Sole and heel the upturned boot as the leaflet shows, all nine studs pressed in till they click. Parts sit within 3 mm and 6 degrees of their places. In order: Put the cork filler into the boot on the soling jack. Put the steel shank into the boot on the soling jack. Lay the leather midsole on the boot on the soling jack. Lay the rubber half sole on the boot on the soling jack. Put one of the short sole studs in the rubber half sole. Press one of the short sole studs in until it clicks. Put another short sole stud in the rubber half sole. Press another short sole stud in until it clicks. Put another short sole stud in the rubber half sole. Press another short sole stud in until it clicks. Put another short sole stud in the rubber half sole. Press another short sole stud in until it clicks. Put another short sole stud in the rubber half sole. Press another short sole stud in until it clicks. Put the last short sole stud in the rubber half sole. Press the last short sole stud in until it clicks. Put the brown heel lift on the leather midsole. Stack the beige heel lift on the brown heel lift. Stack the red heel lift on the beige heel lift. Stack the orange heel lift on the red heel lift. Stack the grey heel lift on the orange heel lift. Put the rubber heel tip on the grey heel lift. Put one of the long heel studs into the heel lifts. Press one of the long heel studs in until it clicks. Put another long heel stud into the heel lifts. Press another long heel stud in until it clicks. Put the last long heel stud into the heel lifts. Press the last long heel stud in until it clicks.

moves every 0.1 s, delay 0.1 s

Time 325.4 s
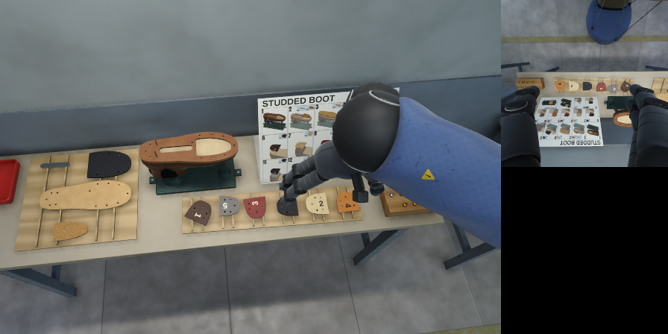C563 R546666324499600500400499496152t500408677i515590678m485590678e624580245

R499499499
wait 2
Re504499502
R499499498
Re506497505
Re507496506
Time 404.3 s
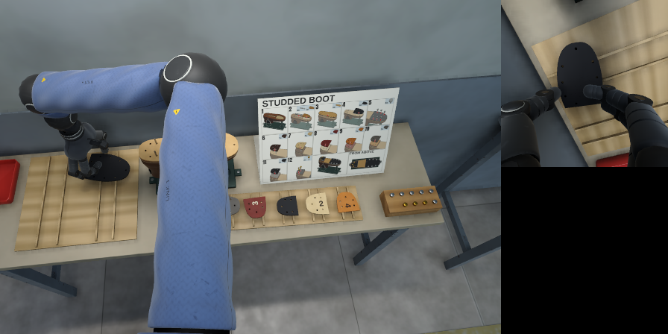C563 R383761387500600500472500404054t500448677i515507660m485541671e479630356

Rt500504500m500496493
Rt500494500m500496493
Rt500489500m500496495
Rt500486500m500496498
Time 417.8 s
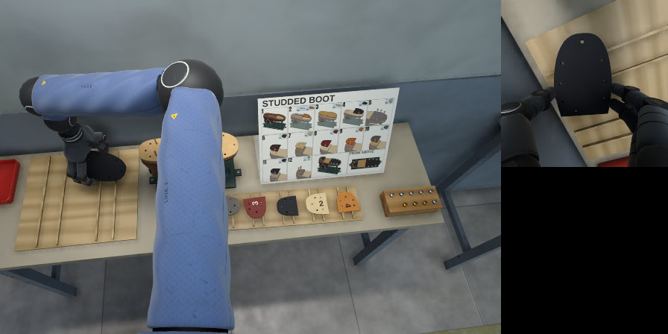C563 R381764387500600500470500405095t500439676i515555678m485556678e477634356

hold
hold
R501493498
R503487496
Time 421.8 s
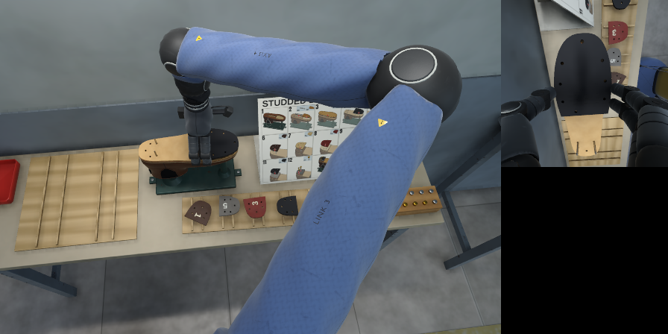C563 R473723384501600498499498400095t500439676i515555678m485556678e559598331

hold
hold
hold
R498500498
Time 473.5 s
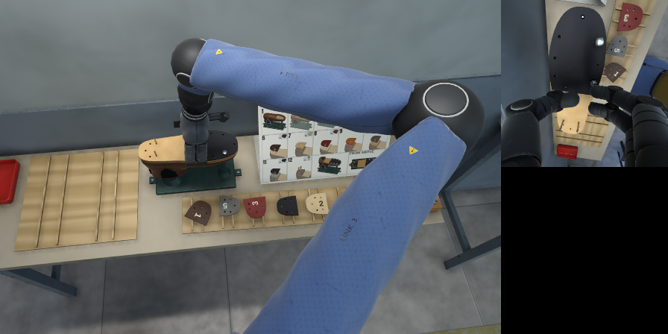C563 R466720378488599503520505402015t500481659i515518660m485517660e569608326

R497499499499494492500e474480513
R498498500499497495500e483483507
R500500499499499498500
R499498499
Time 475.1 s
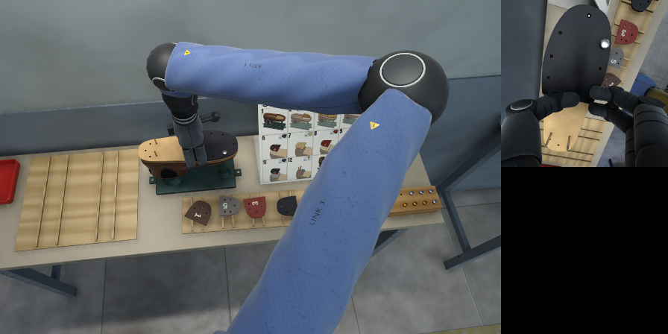C563 R466726377501600500530499404014t500481659i515517655m485517660e557603333

Ri500501507
Ri500502510
R499509501t500498500i500504510m500503500
R499505501e506502497
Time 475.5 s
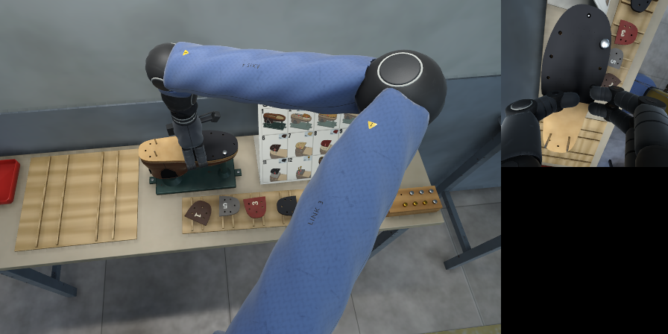C563 R466726377501600499529499404014t500481659i515517655m485517660e556603333

R502499501501499501500i500506511
R513493500501498501500i500506511
R527487498501496501500i500506509
R542485495501495502500i500506506
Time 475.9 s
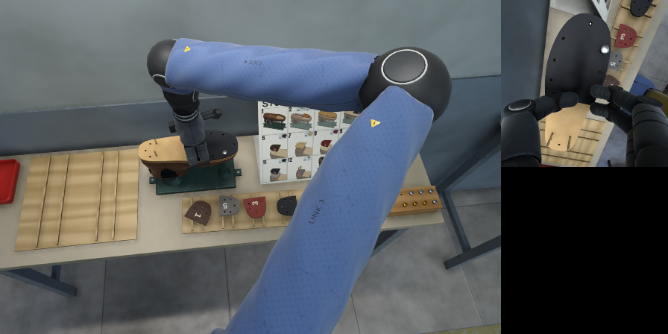C563 R469724378501600500531499405019t500479659i515519663m485520660e557601332

R551486494501494501500i500501498e541498469
R554491495500493500500i500497494e539500469
R552496497500493500500i500497494e536504470
R553502497500493500500i500498496e534508470
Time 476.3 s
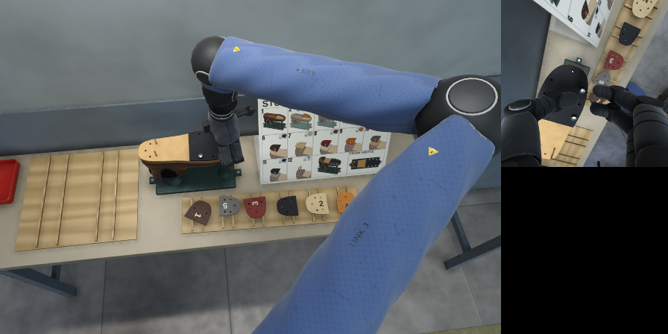C563 R491720377500600500540500408020t500478659i515521663m485520660e574600320

R554505497500493499500e532510471
R554508496500494499500e531513471
R553509497500494499500e528512472
R553510497500494499500e526512472
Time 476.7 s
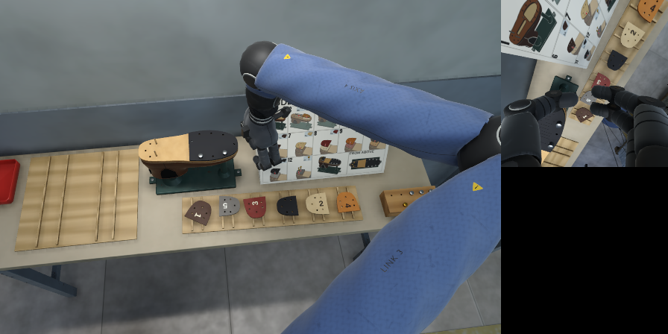C563 R514723376499600500549500413019t500478659i515520660m485520660e588603307

R552510496500494499500e524513473
R552511496500493499500e522513474
R552512496500493499500e520513475
R553513496501494499500e518514476
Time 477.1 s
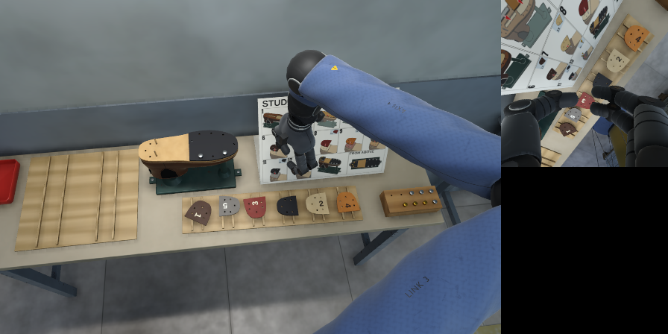C563 R536728375499600500557500418019t500478659i515520660m485520660e599608295

R553512496501494499500e517513476
R553511497500494499500e515513478
R552511496500494499500e513514480
R552512496500493499500e513512479
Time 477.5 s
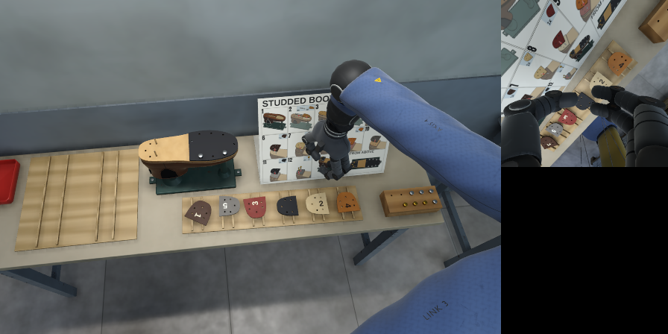C563 R559734375499600500564500424019t500478659i515520660m485520660e606613284

R552512497501493499500e511515482
R553512497501494499500e511519482
R553512496500494499500e509517485
R553511495500494499500e506511489
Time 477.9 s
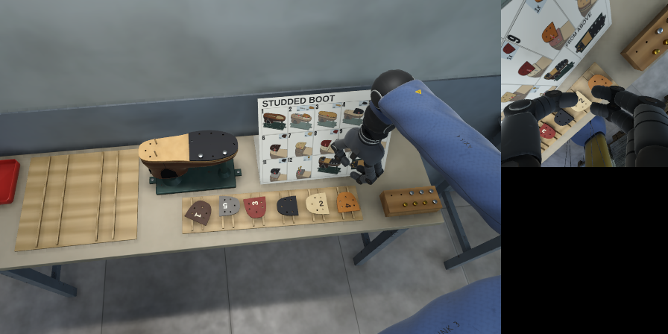C563 R582740374499600500572500430019t500478659i515520660m485520660e612620275

R552511496501494499500
R551511497501493499500
R552511496500493499500e502511497
R552511497500494499500
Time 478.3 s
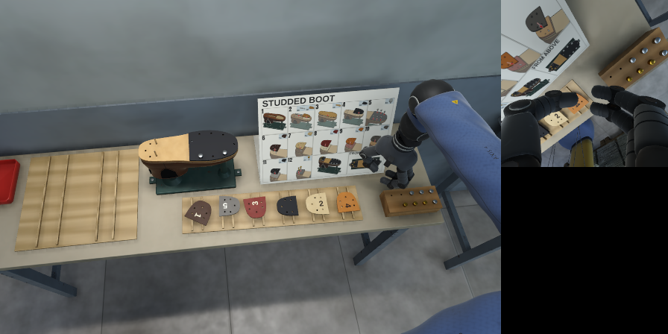C563 R605745373499600500578501438019t500478659i515520660m485520660e614624270

R553511496501494499500
R552511496501494499500
R552511496501494499500
R551511497500493499500
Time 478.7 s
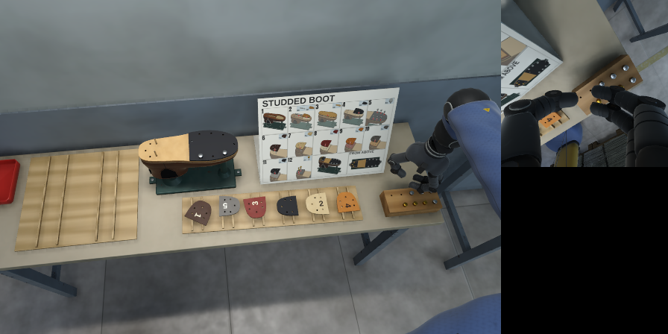C563 R627751372499600500584501445019t500478659i515520660m485520660e615627269

R551512497500493498500
R542515497501495498500
R533518496501496499500
R517516498
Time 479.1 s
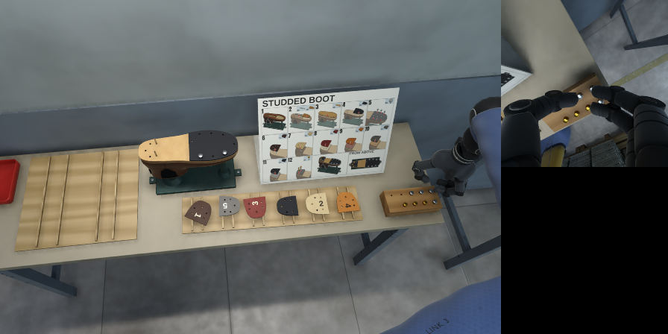C563 R647758371499600500588501453019t500478659i515520660m485520660e613629274

R504511500
R499505499
hold
hold
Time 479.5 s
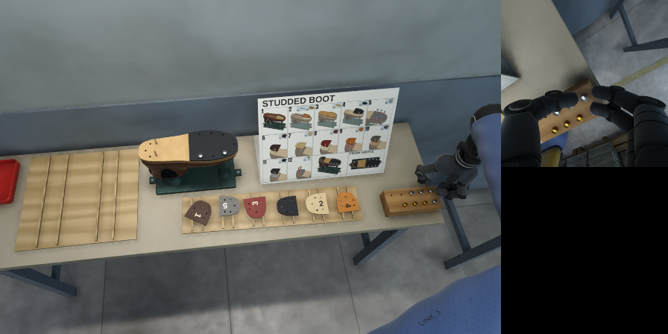C563 R650763372499600500589501454019t500478659i515520660m485520660e612632277

hold
hold
R498503498500500499500
R498508498
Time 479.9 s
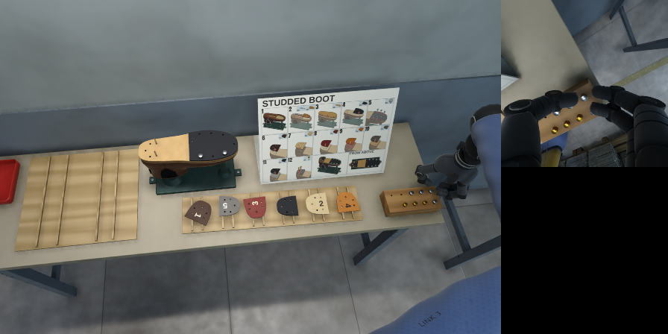C563 R650763372499600500589501454019t500478659i515520660m485520660e612632277

R498510498
R499508499
R499504499
hold
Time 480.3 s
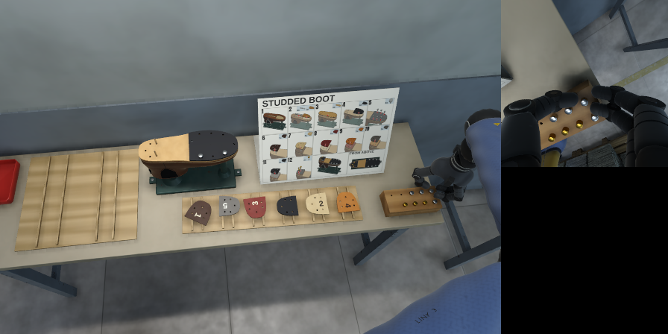C563 R650767372500600500589500454019t500479658i515520660m485520660e611633278

hold
Rt500504500i500495500m500495500
hold
hold
Rt500503500i500495500m500496500
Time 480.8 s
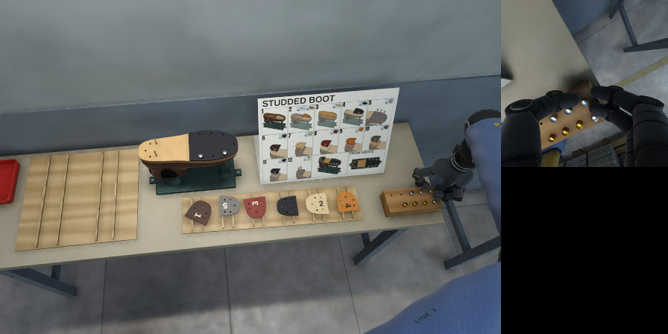C563 R650767372500600500589500454013t500481658i515517660m485517660e611633278

Rt500503501m500496501
Ri500496501m500496501
Rt500503501i500496501m500496501
Rt500499500i500495500m500501500
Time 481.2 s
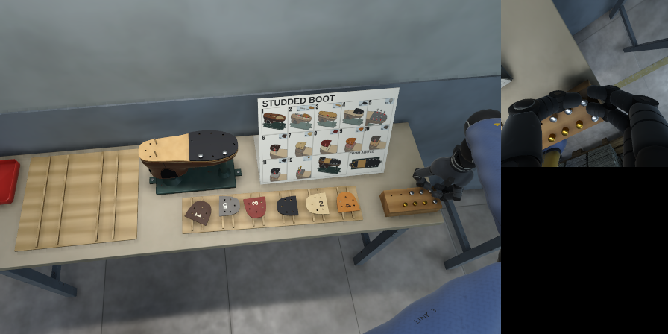C563 R650767372500600500589500454006t500484658i515512660m485513660e611633278

Rt500500499i500500499m500499500
Rt500502499i500500499m500498499
Rt500503499m500497499
Ri500499499
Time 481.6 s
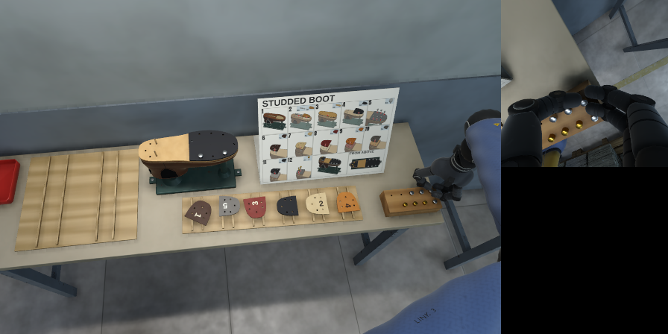C563 R650767371500600500589500454005t500484658i515510659m485513660e611633278

R498498498
R498496498i500499500
R499492499
R499487499
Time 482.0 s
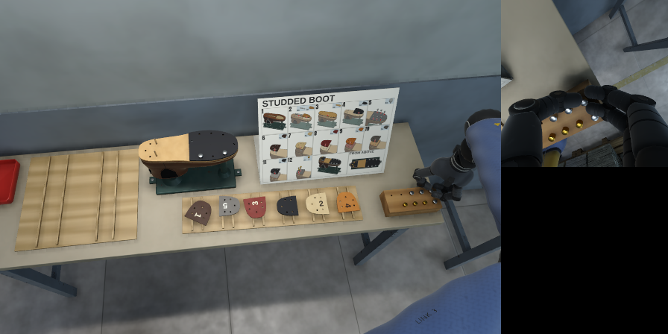C563 R650767371500600500589500454004t500485658i515509659m485513660e611633278

R498485498
R498487498t500501500m500497499
R499491499
hold
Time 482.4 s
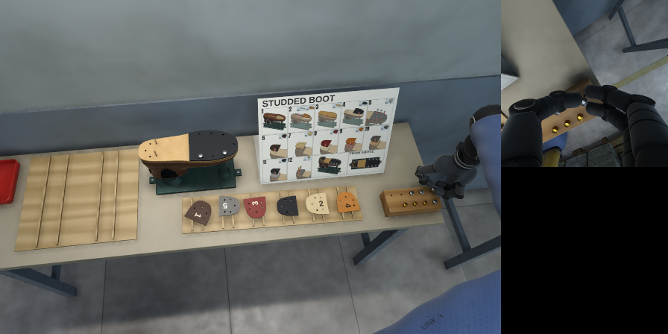C563 R650762371500600500589500454004t500485659i515509659m485513660e612632276

R499498499t500502499
hold
hold
hold
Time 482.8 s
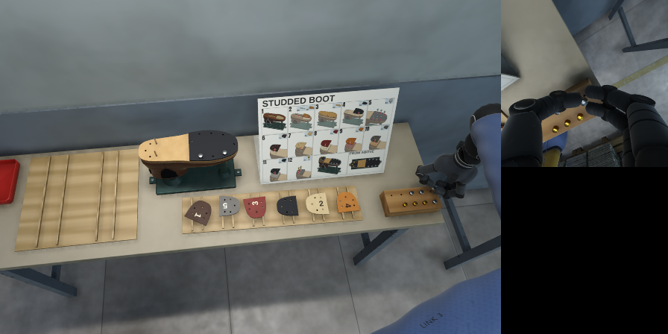C563 R650762371500600500589500454004t500485659i515509659m485513660e612632276

hold
R498497498
hold
R499497498
hold
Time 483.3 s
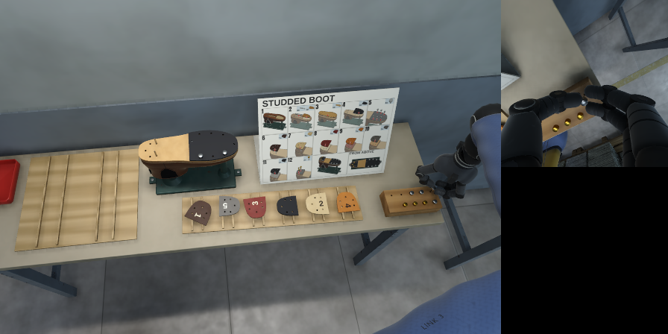C563 R650762371500600500589500454004t500485659i515509659m485513660e612631275

hold
R494496500
R487495501
R476492502
R466489504
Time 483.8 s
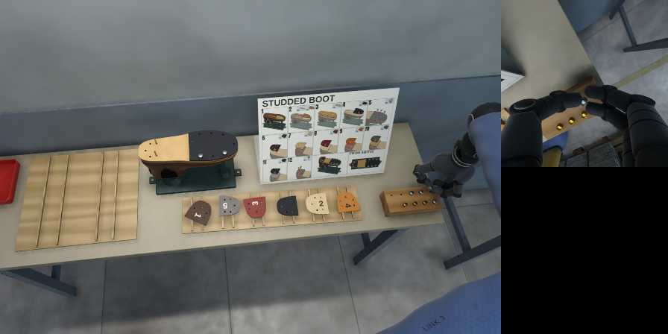C563 R647761372500600500589500454004t500485659i515509659m485513660e613631275

R455485506
R449484507
R446483507
R446483507m500497498
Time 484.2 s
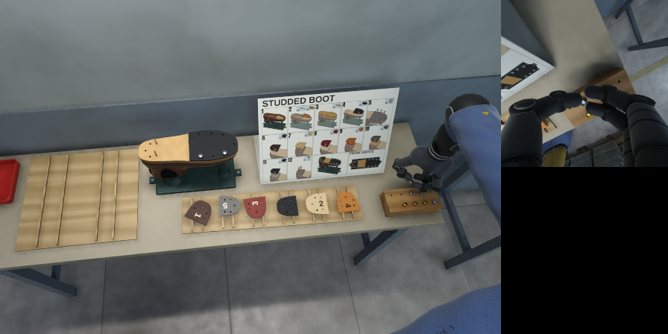C563 R625754375501600501589499454004t500485659i515509659m485513660e614629272

R447484507m500496498
R446484508i500499500e494493513
R446484507t500503499e493493515
R446483508e493493515
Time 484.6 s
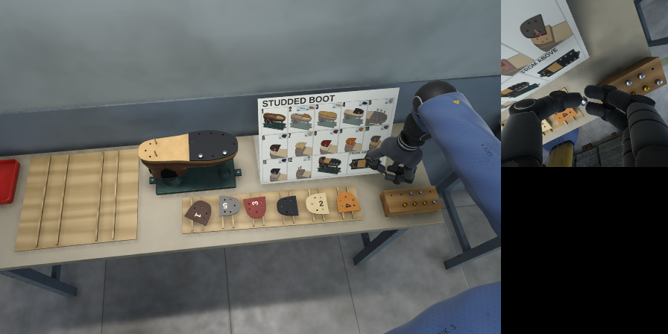C563 R606749378501600500589499454003t500485659i515509659m485513660e613628273

R446484507e491494518
R447483507m500495498e491493518
R447483507e490493519
R446483508e488493522
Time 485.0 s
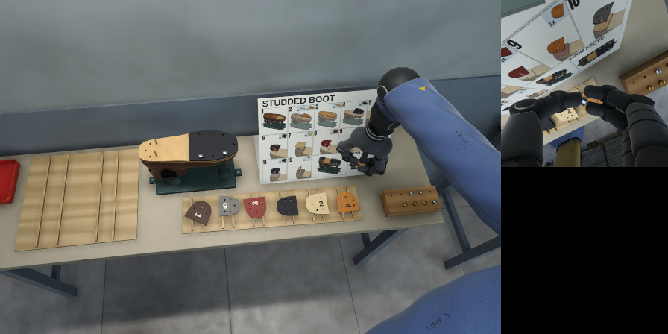C563 R583743381501600500589499454003t500485659i515508659m485513661e610624279

R446484507e487494523
R446483508e485492525
R447484507e485492524
R446483508t500502499m500496498e483493526
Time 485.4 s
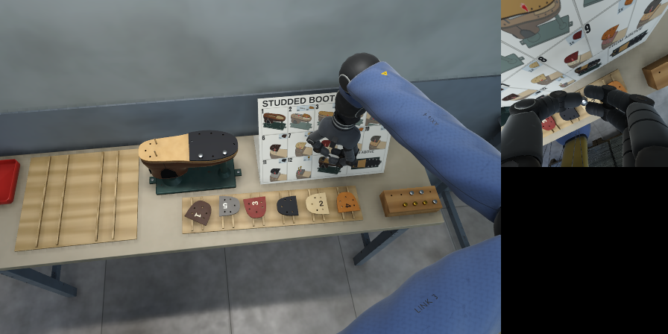C563 R561737384501600500589499454003t500485659i515508659m485513661e605621288

R446483507e482492526
R447484507e480491527
R447484507e479491527
R447483508500500501500e475481528
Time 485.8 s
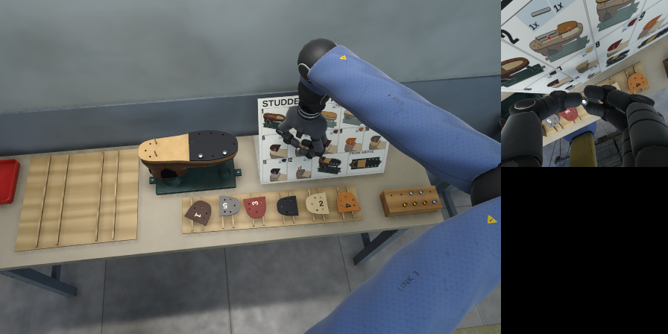C563 R539730387501600500589499454003t500485659i515508659m485513661e597616299

R447483507e473479528
R446482507e472484528
R447483507e473492527
R447484507e470489527
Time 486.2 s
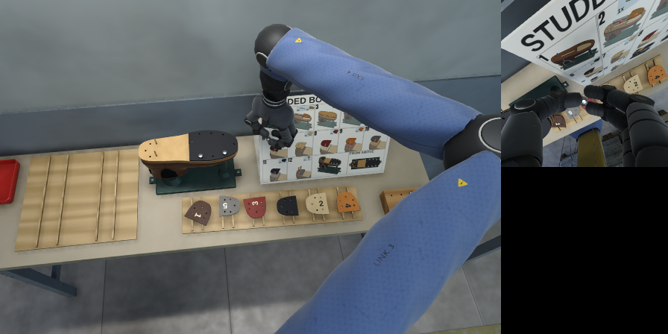C563 R516724391501600500589499454003t500485659i515508659m485513661e586608310

R446485507e465479527
R447485507e464479526
R453491506e469490523
R463500504e476501519
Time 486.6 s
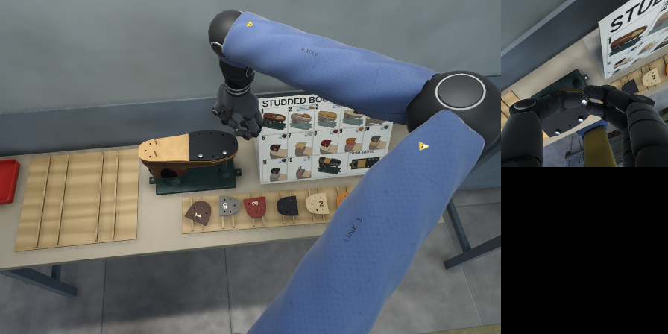C563 R494718394501600500589499454003t500485659i515508659m485513661e572600322

R478507502e486506512
R492509500
hold
hold
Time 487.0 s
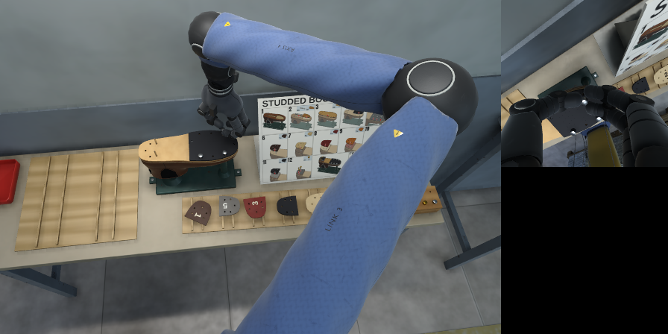C563 R487722395501600500589499454003t500485659i515508659m485513661e564601327

R498498499
R498499499
hold
hold
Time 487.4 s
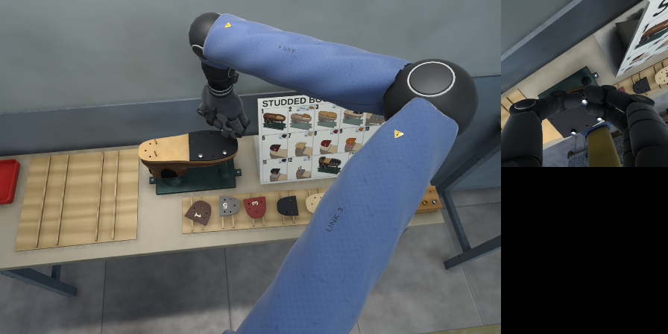C563 R486722395500600500589500454003t500485659i515508659m485513661e564601327

R500499499
R500499499
hold
hold
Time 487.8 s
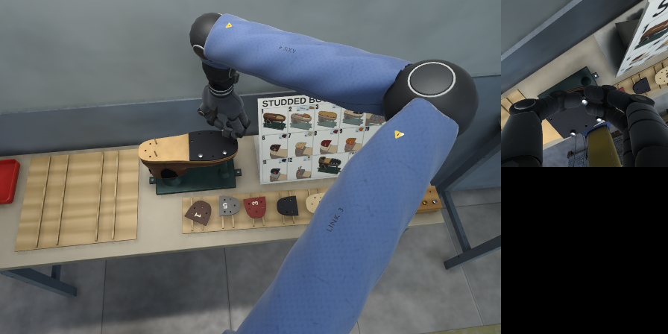C563 R487722395500600500589500454003t500485659i515508659m485513661e565601327

R498501498
R498504498
R498506498
R499507499
R499507499
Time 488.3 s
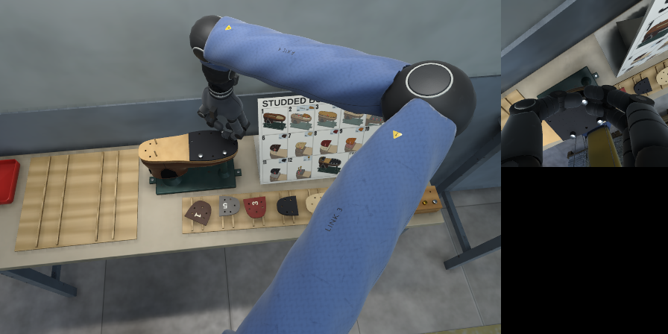C563 R486724395500600500589500454003t500485659i515508659m485513661e564603328

R499506499
hold
hold
Rm500497499
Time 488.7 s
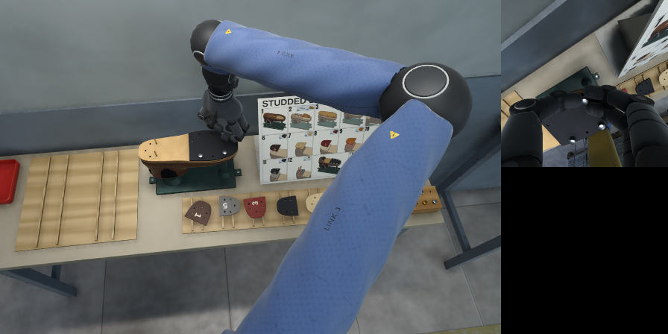C563 R486726395500600500589500454003t500485659i515508659m485513660e564604328

R500499499t500501500m500499500
R500496499t500499500i500501500m500501500
R499493499t500497500i500503500m500502500
R498491500t500496500i500504500m500504500
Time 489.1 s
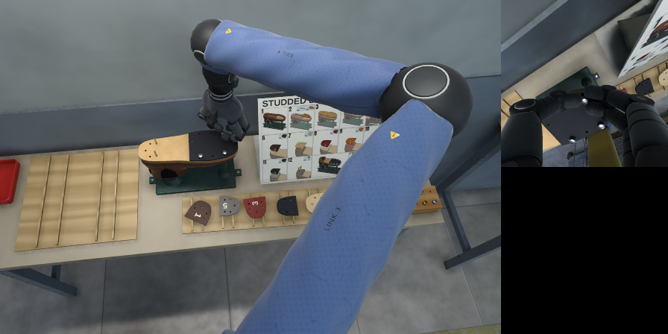C563 R486726395500600500589500454003t500485659i515508659m485513660e564604328

R496491503t500496500i500508500m500505500
R493493506t500498500i500507501
R491497508
R493501506
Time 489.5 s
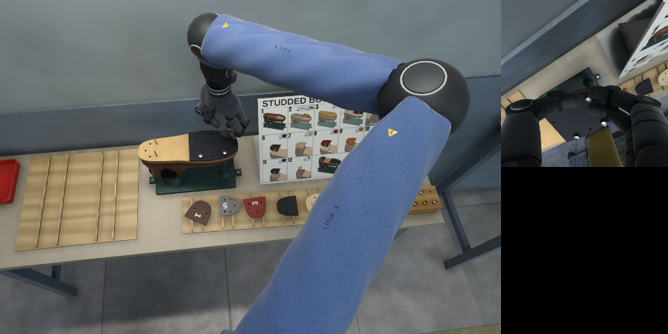C563 R485723397500600500589500454013t500481659i515516659m485517660e563603329

R496503503
R498505501i500501500
R499507499
R499510499m500500501
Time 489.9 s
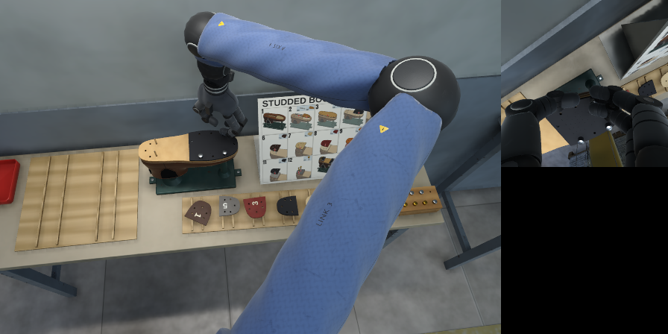C563 R483725399500600500589500454014t500481659i515517660m485518659e561603331

R499513499
hold
R498510500m500501506
Rm500501507
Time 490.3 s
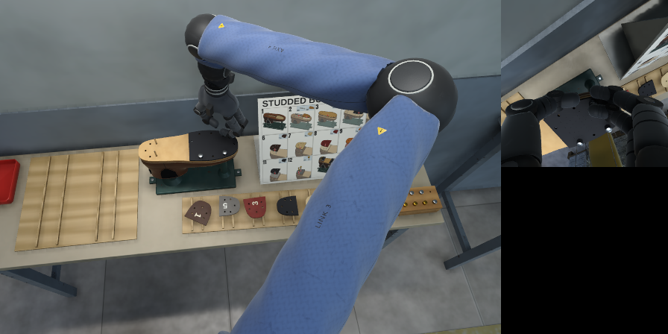C563 R484726399501600499589499454014t500481659i515517660m485517655e560604331

hold
R498508500t500498500i500503500m500504509
R499504499m500504510e503500498
R503499499502501500500t500498500i500502500m500505511
